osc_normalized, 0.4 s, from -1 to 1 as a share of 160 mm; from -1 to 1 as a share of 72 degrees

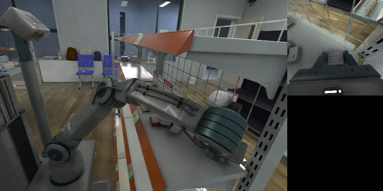R 602 -291 977, 55 44 -71, 62 -78 0, 61. Base. Camera 290 -560 1280, 22 90 -38, 98 -21 5

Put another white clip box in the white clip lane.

[0.000, 0.000, 0.000, 0.000, 0.000, 0.000, 0.26, 0.000, 0.000, 0.000]
